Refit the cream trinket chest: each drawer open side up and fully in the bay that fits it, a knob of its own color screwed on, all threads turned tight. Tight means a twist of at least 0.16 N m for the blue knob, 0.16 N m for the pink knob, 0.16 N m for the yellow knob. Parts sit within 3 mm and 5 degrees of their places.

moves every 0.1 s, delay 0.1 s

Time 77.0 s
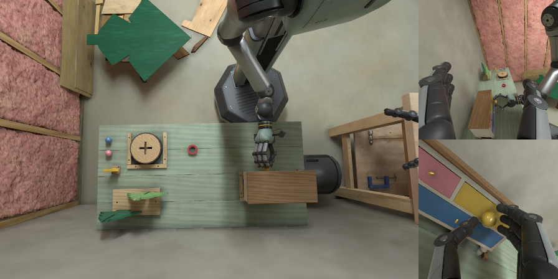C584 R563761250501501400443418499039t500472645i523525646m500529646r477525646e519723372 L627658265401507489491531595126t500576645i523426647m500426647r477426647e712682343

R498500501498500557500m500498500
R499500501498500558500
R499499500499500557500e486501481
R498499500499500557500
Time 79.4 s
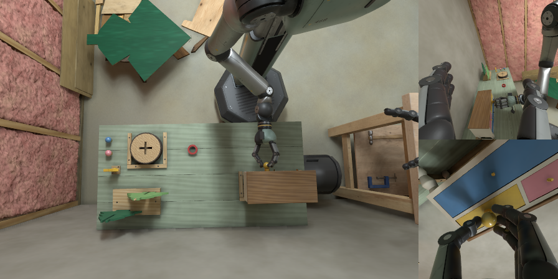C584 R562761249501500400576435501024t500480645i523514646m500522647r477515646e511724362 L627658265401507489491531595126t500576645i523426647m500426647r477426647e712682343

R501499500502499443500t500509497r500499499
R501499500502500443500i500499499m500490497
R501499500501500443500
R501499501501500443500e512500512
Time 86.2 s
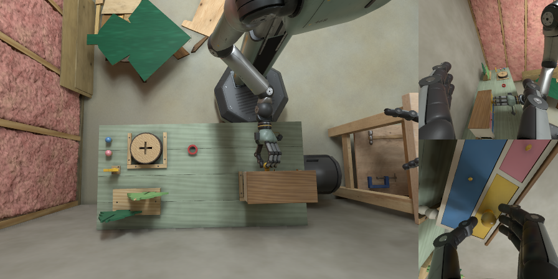C584 R562761249502501400570428501037t500472645i523526646m500527646r477526646e510724361 L627658265401507489491531595126t500576645i523426647m500426647r477426647e712682343

R499499500499501555500t500505500i500495500m500495500r500496500
R498499501498501552500t500505500i500495500m500495500r500496500
R499499501499500532500t500505500i500495500m500501500r500496500
R499499500500500511500t500501500i500501500m500499500r500500501
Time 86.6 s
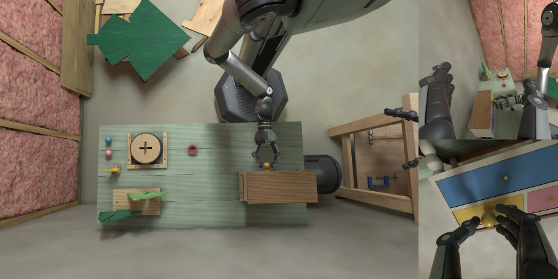C584 R562761249501500400600490501028t500477645i523521646m500522647r477521646e508723356 L627658265401507489491531595126t500576645i523426647m500426647r477426647e712682343

R499500501t500503499i500500499m500497499r500499500
Rt500506497i500498499m500494498r500499499
Rt500508497m500493498r500497498
Rr500498499
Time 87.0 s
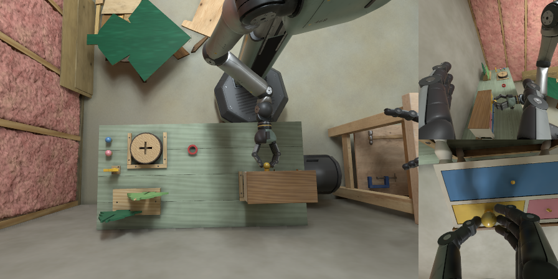C584 R562761249501500400600500501025t500480644i523519646m500522647r477518646e507723355 L627658265401507489491531595126t500576645i523426647m500426647r477426647e712682343

R499500501500500498500t500513495i500494498m500489497r500494498
R499500501501500494500t500520492i500491497m500485496r500491498
R499500500501500486500
R499500500501500476500t500519492i500494498m500483495r500494498
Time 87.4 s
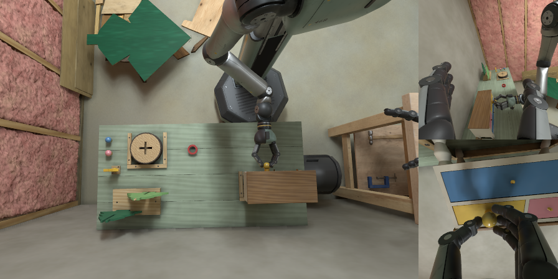C584 R562761249501501400600493501023t500483644i523512644m500523647r477512644e507723356 L627658265401507489491531595126t500576645i523426647m500426647r477426647e712682343

R500500500501500467500i500496499m500481494r500496499
R500501500501500461500t500518492m500479494
R500500500501500457500e508501508
R501500500501501455500i500499500
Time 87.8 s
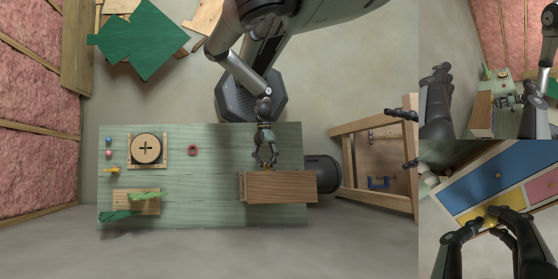C584 R562762249502501400583445501022t500484643i523507642m500524647r477507643e510723360 L627658265401507489491531595126t500576645i523426647m500426647r477426647e712682343

R501500500501501457500
R501500500501500457500
R501499500501500460500
R501499500501500468500
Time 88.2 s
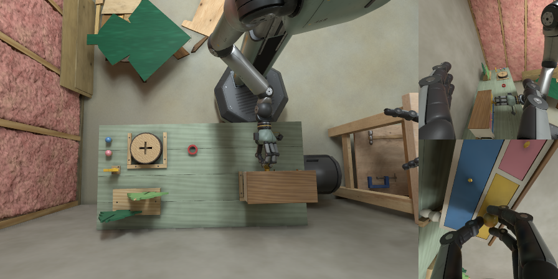C584 R562762249501501400533406500022t500484643i523506642m500524647r477507643e514724366 L627658265401507489491531595126t500576645i523426647m500426647r477426647e712682343

R501499500500500479500i500499500m500477493r500499500
R501498500500500486500
R501498500501500490500i500499500m500476492
R501499500500500492500
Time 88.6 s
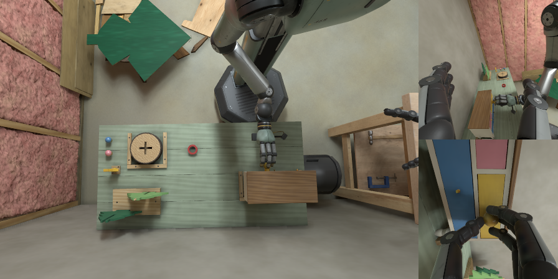C584 R562762249501501400504400499022t500485643i523505642m500524648r477506643e516723368 L627658265401507489491531595126t500576645i523426647m500426647r477426647e712682343

R500499500500500492500
R500499500500500492500e500501498
R500498500500500492500
R499499501500500502500
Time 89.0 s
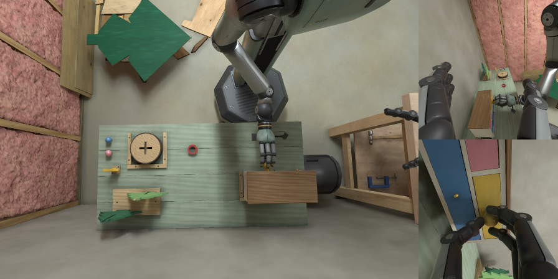C584 R563762249501501400493400499021t500485643i523505642m500524648r477506643e516724368 L627658265401507489491531595126t500576645i523426647m500426647r477426647e712682343

hold
R499499500500500502500
Rt500516494
hold
Rt500509497m500486496
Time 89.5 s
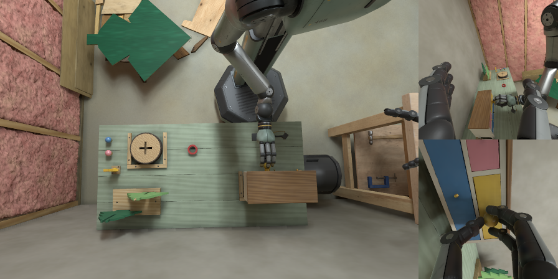C584 R563762249502501400497400499021t500485644i523505642m500525648r477506643e516724368 L627658265401507489491531595126t500576645i523426647m500426647r477426647e712682343

Rt500501499m500499500
R499497499t500500499i500501500m500501500r500501500
R499496500t500499499
R499496502i500502500m500501499r500502500
R499496504t500500499i500502500r500502500
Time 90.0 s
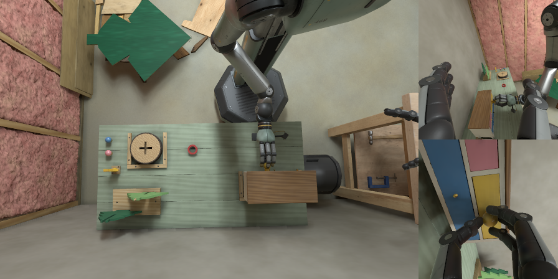C584 R562761249501501400496400499026t500482644i523506642m500525648r477506643e515724368 L627658265401507489491531595126t500576645i523426647m500426647r477426647e712682343

R499497508t500498500i500505501m500505500r500505501
R499499513t500492500i500515503m500507500r500514503
R499500514t500487500i500519503m500508499r500519503
Rt500486501i500518503r500518503
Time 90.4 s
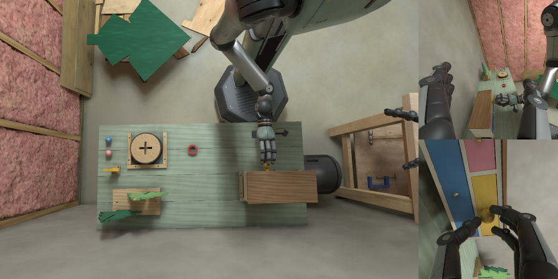C584 R562761253501501400496400499036t500477644i523514644m500530647r477515644e514723370 L627658265401507489491531595126t500576645i523426647m500426647r477426647e712682343

Rt500492501i500512502
Ri500507501m500500501r500507501
Rm500498500
R499499506m500497500
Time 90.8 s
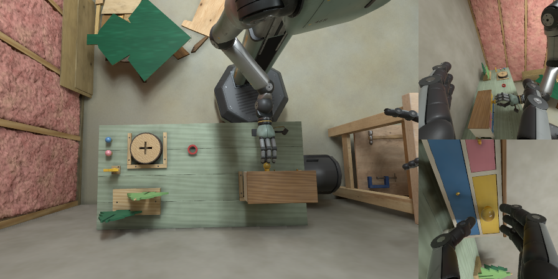C584 R562761254501501400496400499049t500467645i523530646m500534647r477530647e514723371 L627658265401507489491531595126t500576645i523426647m500426647r477426647e712682343

R499499515i500501500
R499495524m500498500
R500488531
R501483529
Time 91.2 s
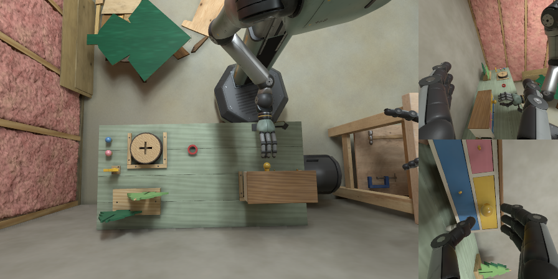C584 R562758263501501400496400499047t500467645i523530646m500531647r477531647e512720378 L627658265401507489491531595126t500576645i523426647m500426647r477426647e712682343

R502483522
R501487512
hold
hold
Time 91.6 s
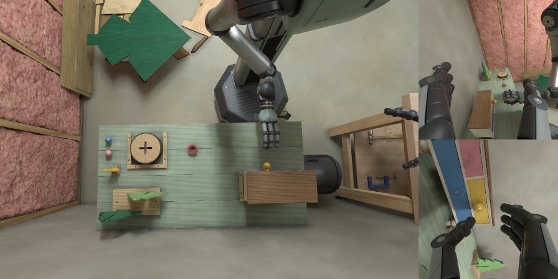C584 R563753269501501400496400499046t500467645i523530646m500531647r477531647e510718382 L627658265401507489491531595126t500576645i523426647m500426647r477426647e712682343

hold
hold
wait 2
R499499502
hold
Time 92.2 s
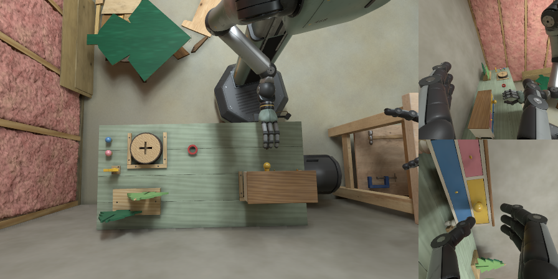C584 R563753269501501400496400499046t500467645i523530646m500531647r477531647e510718382 L627658265401507489491531595126t500576645i523426647m500426647r477426647e712682343

hold
R499500501
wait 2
B496496507
B488489519
B479481534
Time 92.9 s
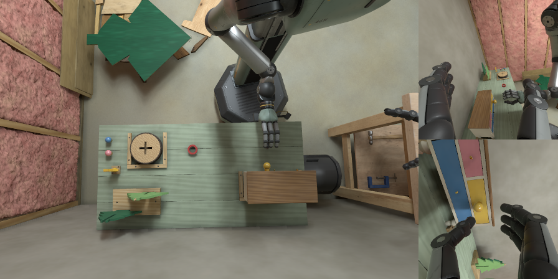C584 R564753269502501400497400499046t500467645i523530646m500531647r477531647e509718382 L627658266401507488491531595126t500576645i523426647m500426647r477426647e712682344

B472473547
B466466557
B461461564
B458457570
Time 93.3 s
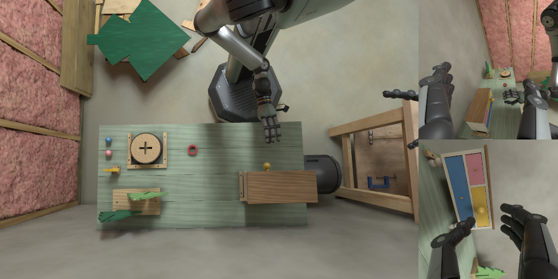C584 R565753278518501402497400499046t500467645i523530646m500531647r477531647e491718380 L628658284404507473476532592126t500576645i523426647m500426647r477426647e697682379

B458456572
B459457572
B462461567
B466466558
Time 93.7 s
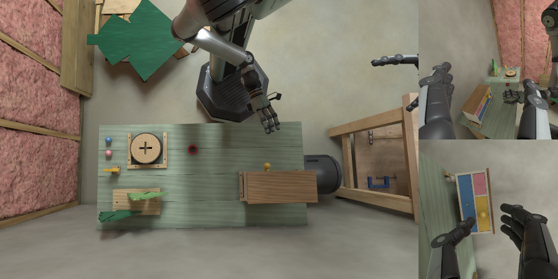C584 R565753288538501408497400498046t500467645i523530646m500531647r477531647e471718372 L625658308412507452457531585126t500576645i523426647m500426647r477426647e673682415

B472472548
B479479536
B487488522
hold
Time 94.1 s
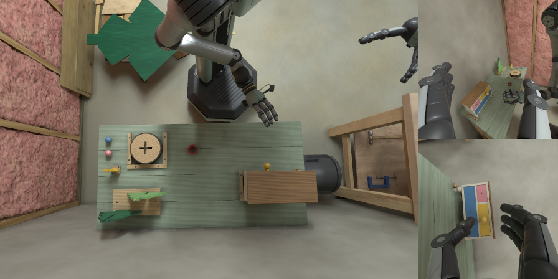C584 R563753293550501413497400498046t500467645i523530646m500531647r477531647e463718366 L620658321419507442447531578126t500576645i523426647m500426647r477426647e658682430

hold
R491504500500498507500 B500500500
R474508499501496513500
R457513496502493519500
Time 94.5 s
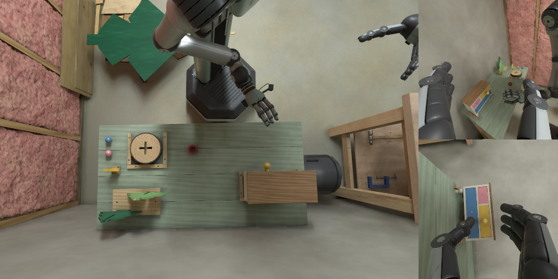C584 R563754294552503415502400497046t500467645i523530646m500531647r477531647e459717365 L622659322420507441445531578126t500576645i523426647m500426647r477426647e656682432

R447518491502491524500t500502500m500499500r500499500
R446521487501488526500t500504499i500499500m500498500r500498500
R447523486502486527500t500501500m500499500r500499500
R449522485503485527500
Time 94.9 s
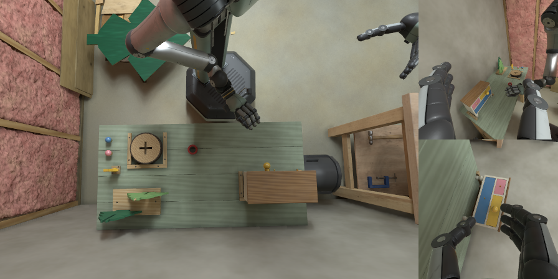C584 R539763290559527424540408498043t500469645i523530646m500530647r477530647e432700348 L620658322420507441445531578126t500576645i523426647m500426647r477426647e656682432

R449520484503485527500
R448519482504486527500e476448442
R448517481505488527500e486448440
R448515478505490529500e496448439
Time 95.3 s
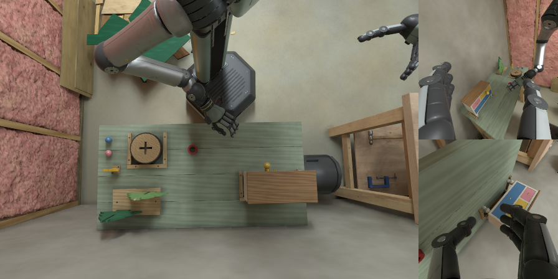C584 R516773283558556440573432506044t500468645i523530646m500530647r477529647e421677323 L621658322420507441445531578126t500576645i523426647m500426647r477426647e656682432

R450512475505493529500e505451443
R451509471505496530500e515452441
R453506472506498529500e528452437
R451502474506499524500e536451440
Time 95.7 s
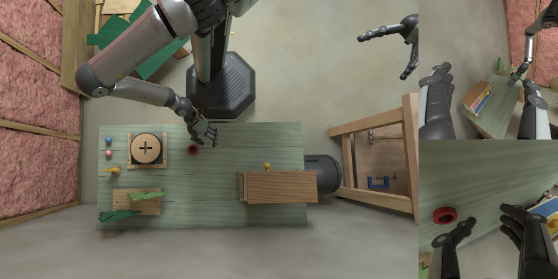C584 R494779272533581451594468511044t500468645i523530646m500530647r477529647e427656297 L620658322420507441445531578126t500576645i523426647m500426647r477426647e656682432

R446499476505499520500e535454452
R442497482505499516500e530461467
R441495487506500511500e522468480 Le501497500
R440495493507500508500
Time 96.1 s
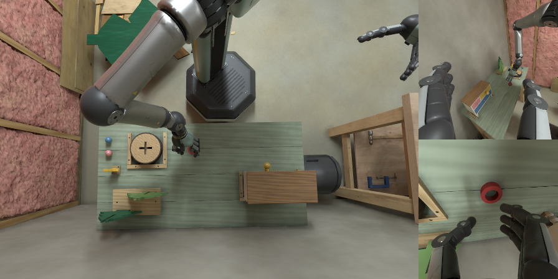C584 R474779263513590458599492511044t500468645i523530646m500530647r477529647e438642283 L621658322420507441445531578126t500576645i523426647m500426647r477426647e656681432

R441494495506501506500
R441493498506501504500
R441493499507500502500
R440492501507500501500e500494501
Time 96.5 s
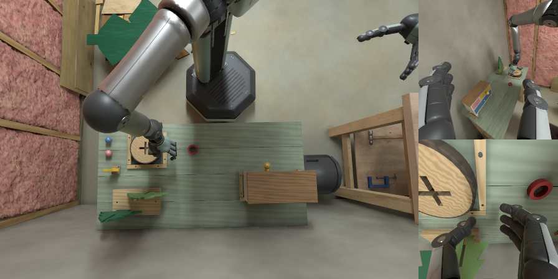C584 R444777261504595468599500511044t500468645i523530646m500530647r477529647e445632278 L620658322420507441445531578126t500576645i523426647m500426647r477426647e656681433

R441492503507501501500e495498504
R441492503507502501500
R440493503508501501500
R441495503508501500500
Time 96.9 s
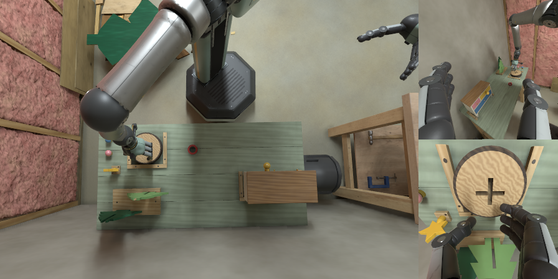C584 R421774261503597478600499509044t500468645i523530646m500530647r477529647e444631279 L620658322420507441445531578126t500576645i523426647m500426647r477426647e656681433

R442497503508501501500
R445499502508500501500
R448502501508500501500
R457506500507500502500
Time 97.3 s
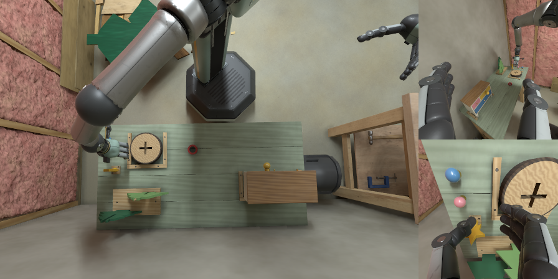C584 R396773262502600490600499509044t500468645i523530646m500530647r477529647e437638284 L620658322420507441445531578126t500576645i523426647m500426647r477426647e656681433

R469508498505500502500
R480509498503499502500
R490508499502499501500
R497504500
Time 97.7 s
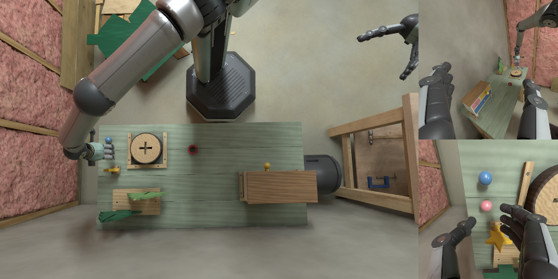C584 R381777262500600499600500509044t500468645i523530646m500530647r477529647e430649291 L620658322420507441445531578126t500576645i523426647m500426647r477426647e656681433

R499500501500500501500
hold
hold
hold
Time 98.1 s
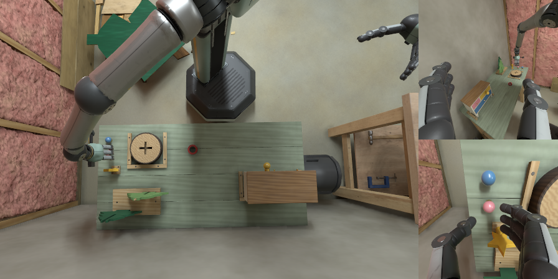C584 R380778262500600500600500510044t500468645i523530646m500530647r477529647e430651292 L620658322420507441445531578126t500576645i523426647m500426647r477426647e656681433

hold
R501498502
hold
hold
hold
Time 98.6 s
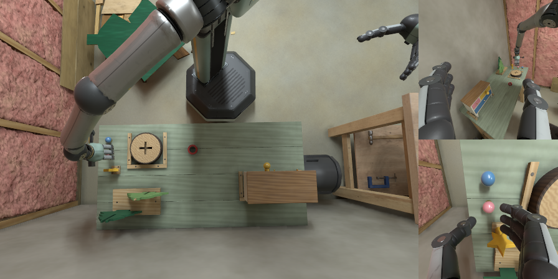C584 R381778262500600500600500509044t500468645i523530646m500530647r477529647e430650292 L620658322420507441445531578126t500576645i523426647m500426647r477426647e656681433

R501506503
R500514505
R500519505
R500520503t500502500i500499500m500498500r500498500
R500518503t500505500i500495500m500495500r500495500
